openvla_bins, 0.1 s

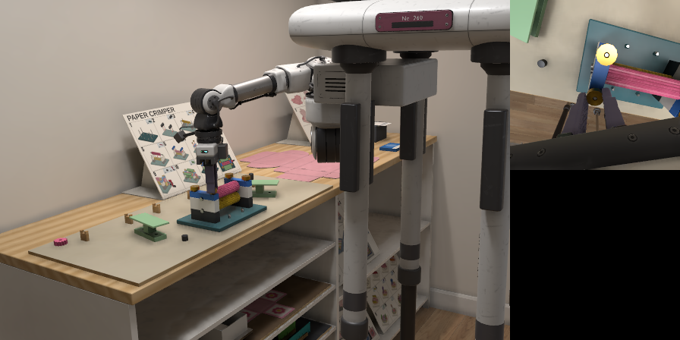R -112 44 1551, 5 97 24, 15 -24 96, 22. Base. Camera 1381, -4 -97 -23

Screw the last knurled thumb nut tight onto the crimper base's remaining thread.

128 128 128 128 128 128 89 128 128 128
